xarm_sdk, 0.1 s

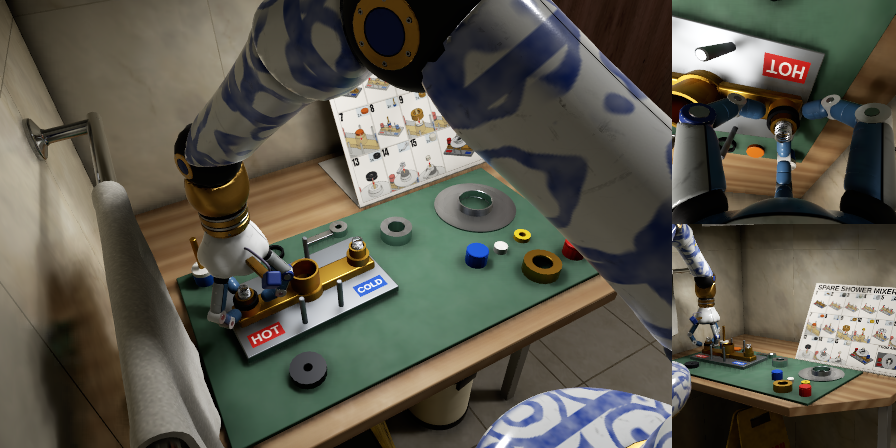R 556 221 50, 1 2 -100, 30 95 2, 44, tips 0 -30 133, 26 15 132, -26 15 133. Camera 76 300 566, 69 -34 -64, -48 -87 -6
arm.set_servo_cartesian([555.5, 220.9, 49.9, 178.8, 0.5, 162.4])
arm.set_gripper_position(266)
arm.move_thumb(0.0, -30.4, 132.5)
arm.move_index(26.0, 15.4, 132.5)
arm.move_middle(-26.0, 15.0, 132.7)

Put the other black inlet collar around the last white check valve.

arm.set_servo_cartesian([556.6, 220.9, 65.6, 178.8, 0.5, 162.4])
arm.set_gripper_position(268)
arm.move_thumb(0.0, -30.3, 132.5)
arm.move_index(26.3, 15.4, 132.6)
arm.move_middle(-26.3, 15.1, 132.8)
